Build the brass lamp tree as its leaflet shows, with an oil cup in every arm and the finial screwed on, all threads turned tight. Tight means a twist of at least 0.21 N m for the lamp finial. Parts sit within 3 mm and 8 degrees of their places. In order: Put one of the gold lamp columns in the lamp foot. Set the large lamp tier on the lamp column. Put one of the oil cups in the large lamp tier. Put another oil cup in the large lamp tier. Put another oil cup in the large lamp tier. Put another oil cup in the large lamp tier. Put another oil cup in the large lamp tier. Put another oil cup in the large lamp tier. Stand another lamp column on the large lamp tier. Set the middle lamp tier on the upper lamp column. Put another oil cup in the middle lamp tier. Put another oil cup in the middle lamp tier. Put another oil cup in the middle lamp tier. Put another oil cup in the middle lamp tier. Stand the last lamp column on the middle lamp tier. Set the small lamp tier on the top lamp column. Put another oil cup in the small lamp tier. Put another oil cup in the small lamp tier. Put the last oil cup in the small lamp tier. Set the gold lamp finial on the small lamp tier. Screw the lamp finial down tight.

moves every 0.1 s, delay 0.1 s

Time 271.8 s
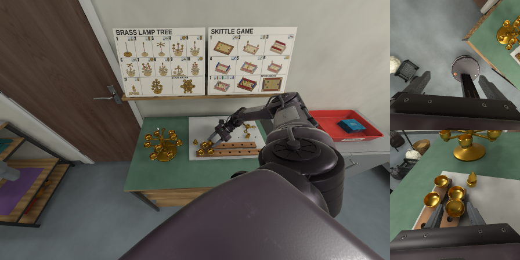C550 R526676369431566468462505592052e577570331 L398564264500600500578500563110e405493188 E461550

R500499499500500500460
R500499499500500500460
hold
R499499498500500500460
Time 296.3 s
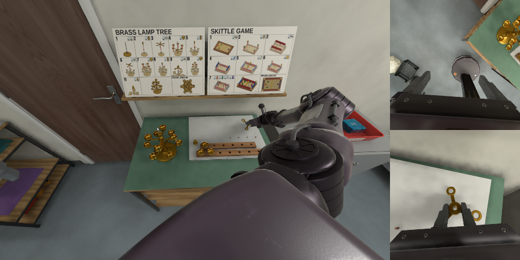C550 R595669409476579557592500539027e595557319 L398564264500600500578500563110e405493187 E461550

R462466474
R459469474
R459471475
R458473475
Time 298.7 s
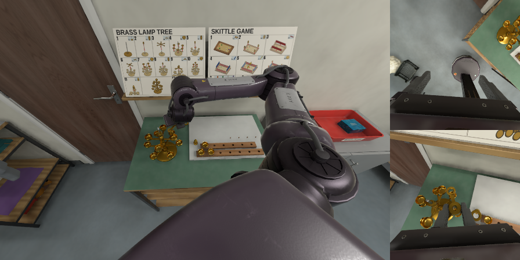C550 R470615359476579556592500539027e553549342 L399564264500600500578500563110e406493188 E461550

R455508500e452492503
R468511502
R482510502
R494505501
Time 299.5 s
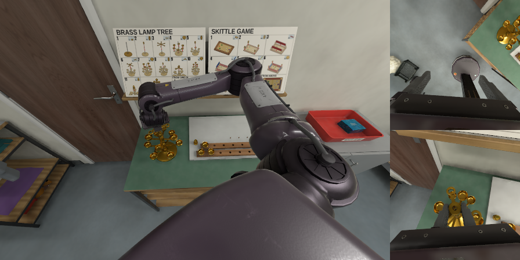C550 R452620361476579557592500539027e537549343 L399564264500600500578500563110e406493188 E461550

R500499499
R501499499
hold
R502499499
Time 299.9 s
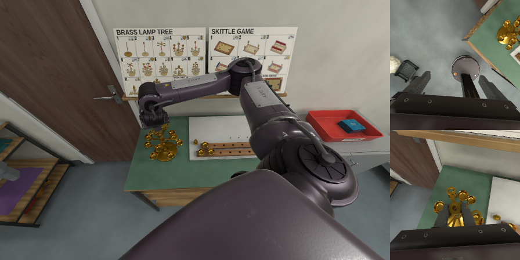C550 R452620361476579556592500539027e538549343 L399564264500600500578500563110e406493188 E461550

hold
hold
R501506499
R501513499
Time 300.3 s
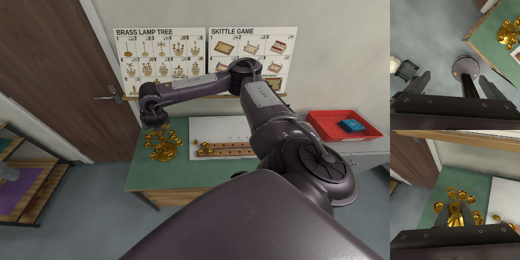C550 R452621361476579556592500539027e538549343 L399564264500600500578500563110e406493188 E461550

R501519498
R501522499
R501519499
R501513499
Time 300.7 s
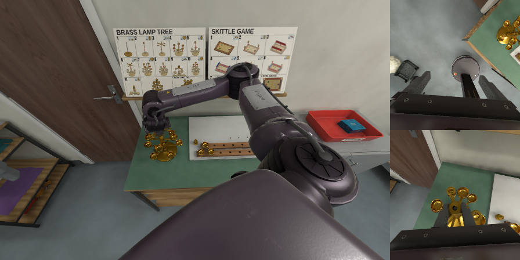C550 R452630361476579556592500539027e537554343 L399564264500600500578500563110e406493188 E461550

R501506498
hold
hold
R501500499
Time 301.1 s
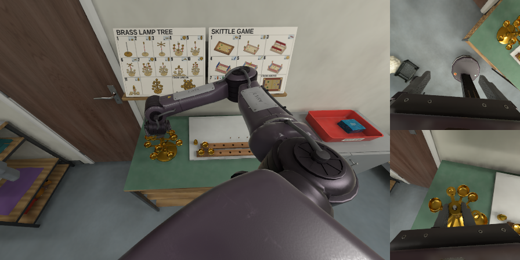C550 R452633361476579557592500539027e537555343 L399564264500600500578500563110e406493188 E461550

R501500499500500500525
hold
hold
hold
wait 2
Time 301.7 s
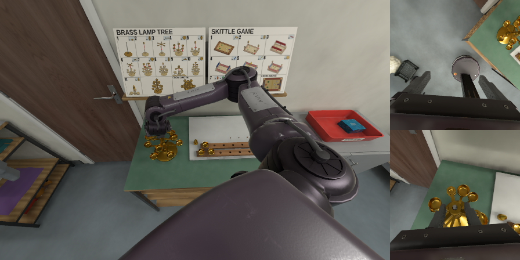C550 R452633361476579557592500539048e537555343 L399564264500600500578500563110e406493188 E461550

R501497499
R503488495e499493500
R507479490e501488501
R520479488501501502500e516494501
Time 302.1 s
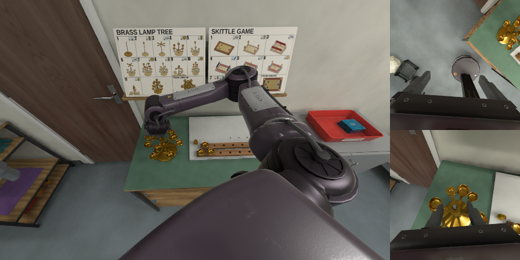C550 R453630359476579557592500539052e538552343 L399564264500600500578500563110e406493188 E461550

R535486488503502504500e535513499
R544501493505503506500e548521496
R548515498506504507500
R545521499506504505500
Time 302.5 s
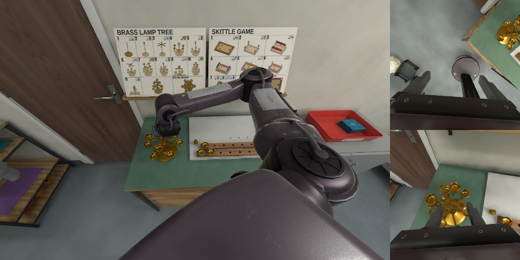C550 R465626356473575560593504537052e552556342 L399564264500600500578500563110e406493188 E461550

R539522499505503504500
R539524499503503502500
R543526500501504500500
R545529499497504498500
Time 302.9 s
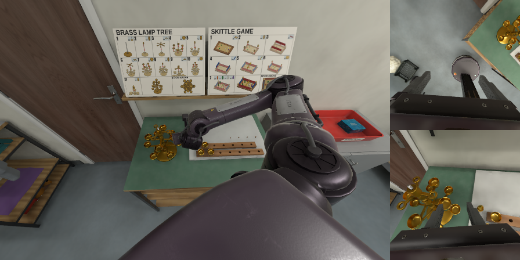C550 R484636356472569567594507532052e574558335 L399564264500600500578500563110e406493188 E461550

R546532499493504496500
R545535499489504494500
R544536498486504493500
R543535497484504493500
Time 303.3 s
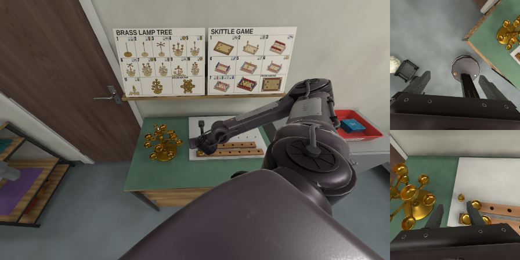C550 R503651356481577561597504525052e586557328 L398564264500600500578500563110e405493189 E461550

R541535496484503494500
R535530496487503496500
R526523496492502497500
R516513498496501499500e498498501
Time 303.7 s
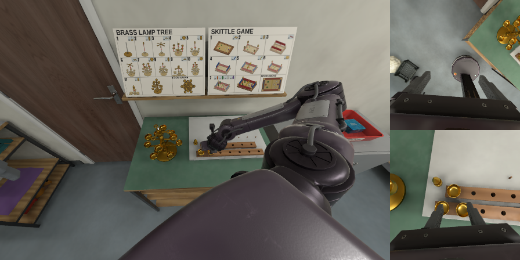C550 R521666355491590543598500520052e591557324 L398564264500600500578500563110e406493188 E461550

R506505498e497498502
R500500499500500500500
hold
hold
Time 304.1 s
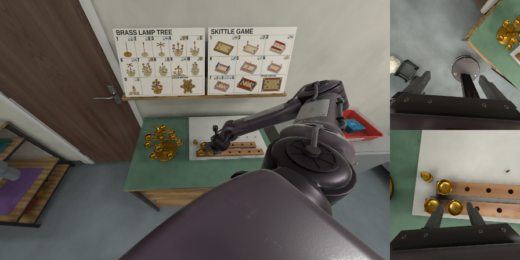C550 R525670354492591540598500519052e591556324 L398564264500600500578500563110e405493188 E461550

hold
R500507499
R499516498
R499518498
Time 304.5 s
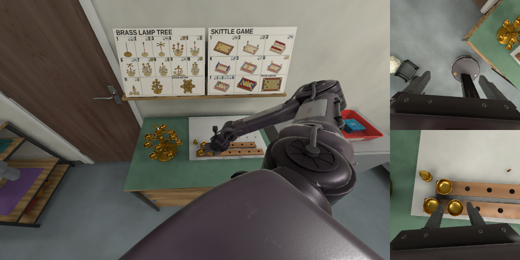C550 R525672354492591540598500519052e590556325 L398564264500600500578500563110e405493189 E461550

R500515498
R500509498
hold
hold
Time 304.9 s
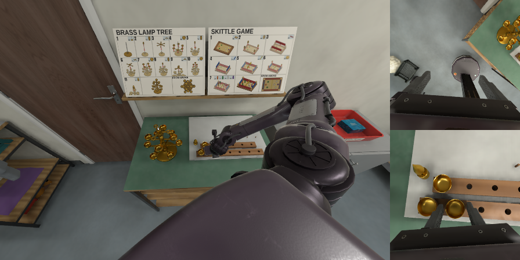C550 R525678354492591540598500519052e586559327 L398564264500600500578500563110e406493188 E461550

hold
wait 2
R500499499500500500460
R500499499500500500460
R500499499500500500460
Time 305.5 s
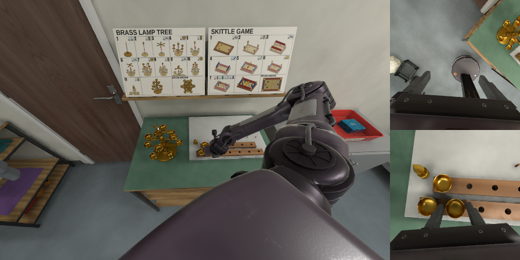C550 R525678354492591540598500519052e586559328 L398564264500600500578500563110e406493188 E461550

hold
R500499499500500500460
hold
R500492499
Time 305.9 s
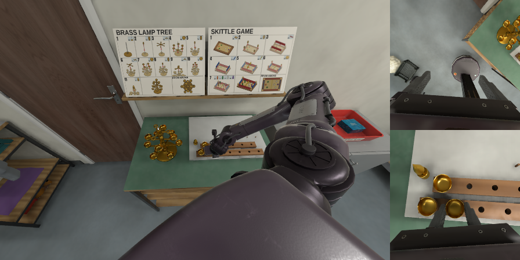C550 R525678354492591540598500519040e586559328 L398564264500600500578500563110e406493188 E461550

R500480499
R496468503500499500500
R488459510500496500500
R479457518500494500500
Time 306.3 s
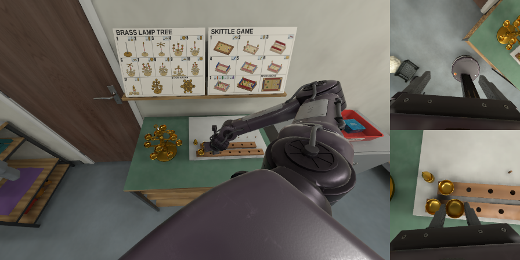C550 R523668355491591539598500521040e590556325 L398564264500600500578500563110e405493188 E461550

R471460523500493499500
R466464525500492499500
R463466525500491500500
R461467523501490500500
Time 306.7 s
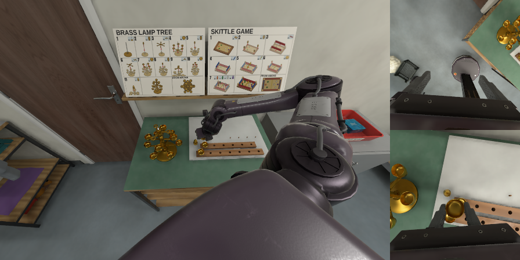C550 R510651366487592538595500532040e588554327 L398564264500600500578500563110e406493188 E461550

R459468521501490500500
R457469518500490500500
R454471514500490500500e464491519
R451474509500491500500e460489518
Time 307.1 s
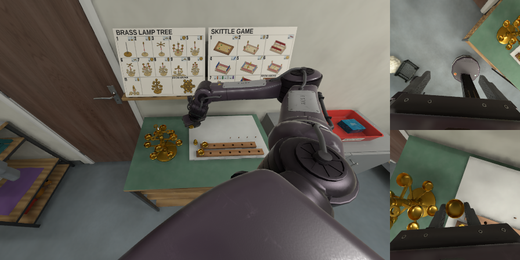C550 R489636376481591535588500548040e572551336 L399564264500600500578500563110e406493188 E461550

R450476505501491500500e459491515 Le500500503
R448480500501490500500e458494512
R448483495500490500500e456496510
R447487491500492501500e455495507
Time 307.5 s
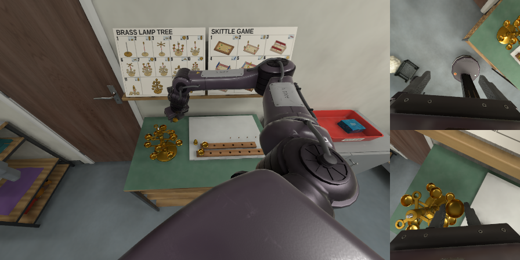C550 R469628377476591533581500559040e559548341 L399564264500600500578500563110e406493188 E461550

R449493487501493501500e453497505
R456498486501494500500
R469501487500495500500
R482502491
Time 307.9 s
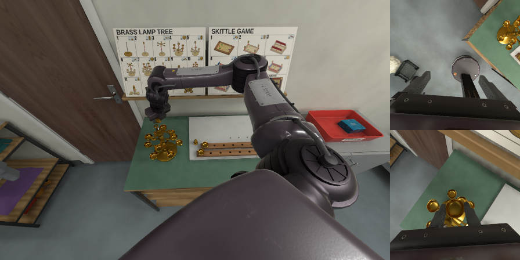C550 R448626372473591531574499567040e541546343 L399564264500600500578500563110e406493188 E461550

R494501496
hold
hold
hold
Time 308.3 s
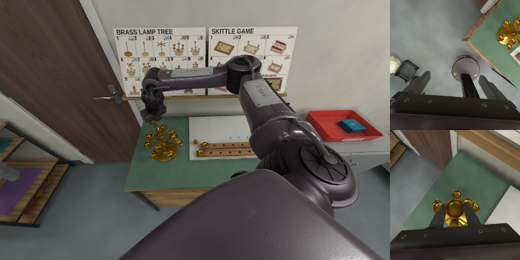C550 R445626371472591530573500568040e537547343 L399564264500600500578500563110e406493188 E461550

hold
R501505499
R501511498
R501513498
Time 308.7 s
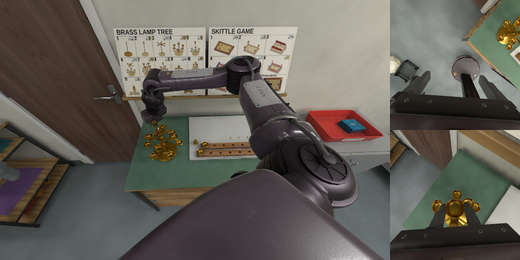C550 R445628371473591530573500568040e537548343 L399564264500600500578500563110e406493188 E461550

R501511499
R501506499
hold
hold
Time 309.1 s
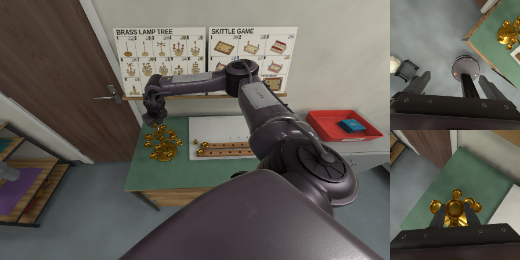C550 R445632371473591530573500568040e536550343 L399564264500600500578500563110e406493188 E461550

R501499499
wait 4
R502499499500499500512
hold
hold
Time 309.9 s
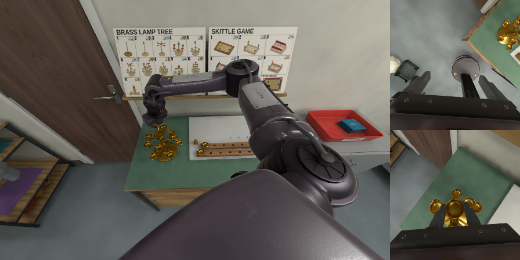C550 R445632371472591530573500568040e537550343 L399564264500600500578500563110e406493188 E461550

hold
hold
hold
R500492499
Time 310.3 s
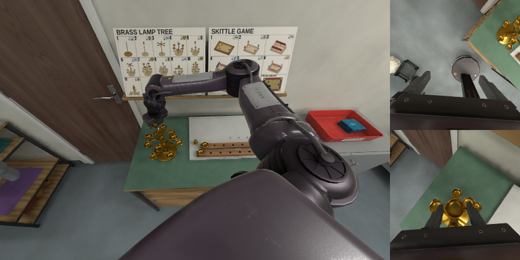C550 R445632371472591530573500569052e537550343 L399564264500600500578500563110e406493188 E461550

R500481499
R507471499499502500500e503486500
R520465498497504498500e510483500
R534473498496506497500e521488499
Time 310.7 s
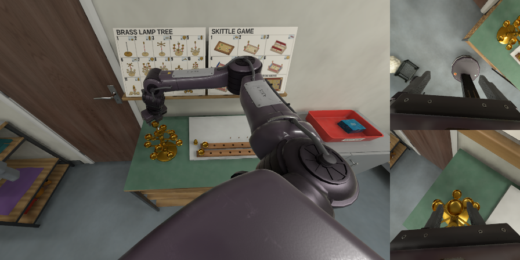C550 R446625370473592529573500568052e538547343 L399564264500600500578500563110e406493188 E461550

R546494497495507497500e529497499
R553511497494508497500
R552518498494508497500
R552524497493508496500
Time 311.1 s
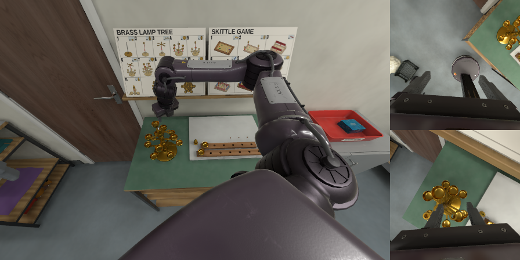C550 R467622370480595524581502558052e555546342 L399564264500600500578500563110e406493188 E461550

R550524497493508496500
R549524496493509496500
R549525496494509496500
R548527496494509496500
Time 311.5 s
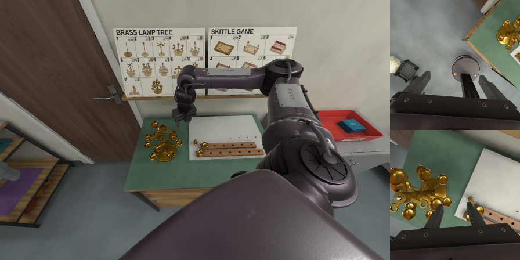C550 R487632369487598517587503548052e565549339 L399564264500600500578500563110e406493188 E461550

R546529496493509496500
R542533497494508497500e514504494
R537539497494508497500e507507496
R529542498495508497500e499511500
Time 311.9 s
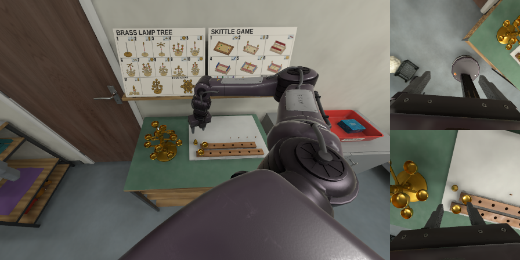C550 R509647368495600508594502535052e576553335 L399564264500600500578500563110e405493188 E461550

R521545497495507497500
R512540497496505498500
R506531497497503498500
R502519498499502499500
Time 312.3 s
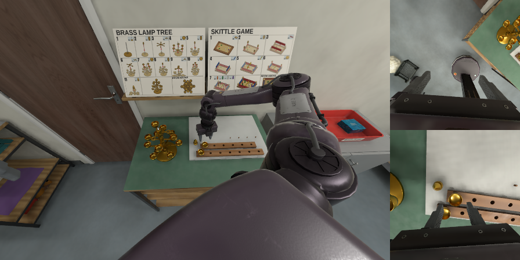C550 R516665367499600501597501526052e573557335 L399564264500600500578500563110e406493188 E461550

hold
hold
hold
R500499499
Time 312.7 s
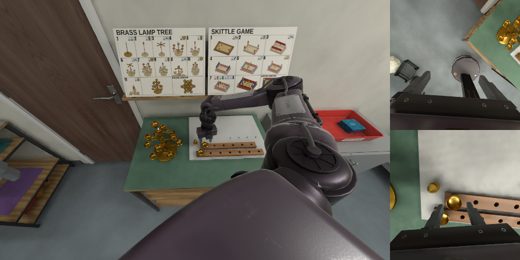C550 R517670367500600500597500524052e571559336 L399564264500600500578500563110e406493188 E461550

hold
hold
R499499498
R499499498
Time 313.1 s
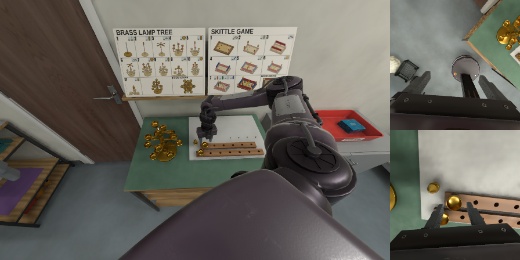C550 R517670367500600500597500524052e571559336 L399564264500600500578500563110e406493188 E461550

hold
hold
R500508499
R499517498
R499519497
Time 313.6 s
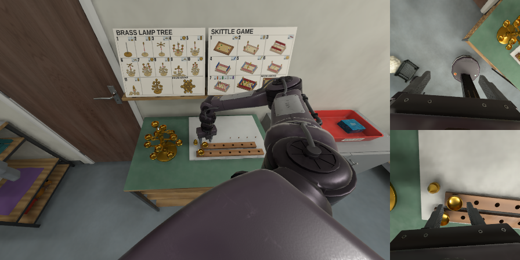C550 R517671367500600500597500524052e571560337 L399564264500600500578500563110e406493188 E461550

R500516498
R500509498
hold
hold
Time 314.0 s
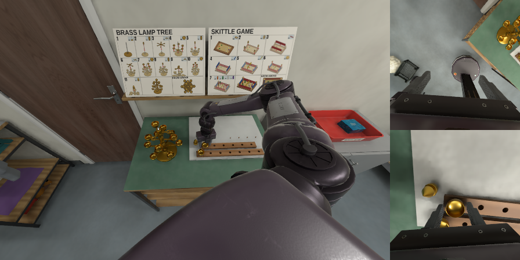C550 R517678366500600500597500525052e568563337 L399564264500600500578500563110e406493188 E461550

hold
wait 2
R501498499
hold
hold
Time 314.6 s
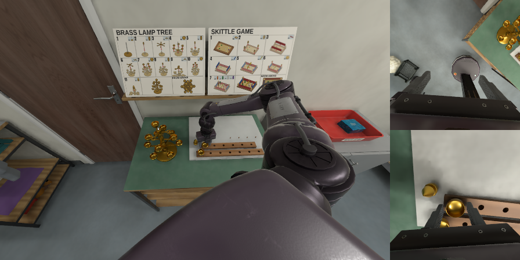C550 R517678366500600500597500524052e568563337 L399564264500600500578500563110e406493188 E461550

R500499499
hold
R500499499500500500460
R500499499500500500460
R500499499500500500460
hold
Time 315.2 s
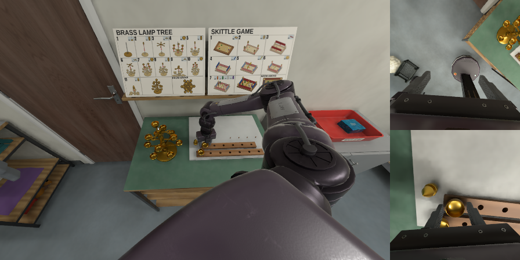C550 R517678366500600500597500524042e568563337 L399564264500600500578500563110e406493188 E461550

R500499499500500500460
R500499499500500500490
R500493499500500500490
R500482499500500500490
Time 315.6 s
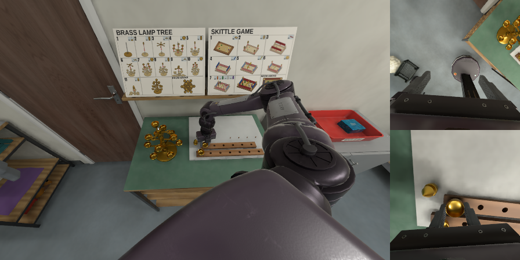C550 R517678366500600500597500525039e568563337 L399564264500600500578500563110e406493188 E461550

R497470495e506486500
R491460487
R484457481500499500500
R478459476
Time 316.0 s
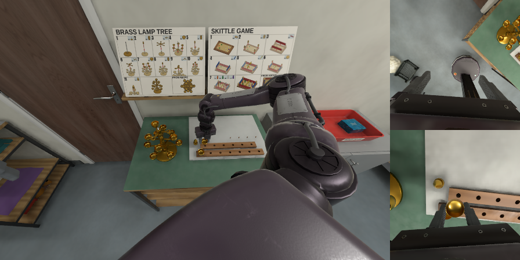C550 R513661362500600500597500525039e573556336 L399564264500600500578500563110e406493188 E461550

R473463473500498499500
R469465473
R467467474500498500500
R465468475e475488510
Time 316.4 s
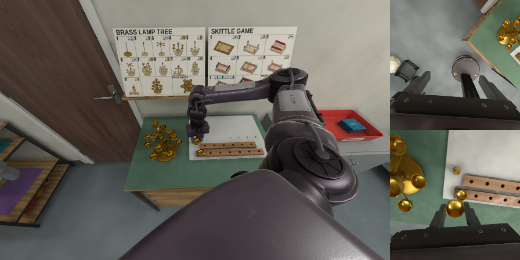C550 R501647352500600501596500527039e570554337 L399564264500600500578500563110e406493188 E461550

R463469477499498500500e466481511 Le500499502
R460471481e460474510
R457473486500498500500e455469507
R454475492500498500500e452469503
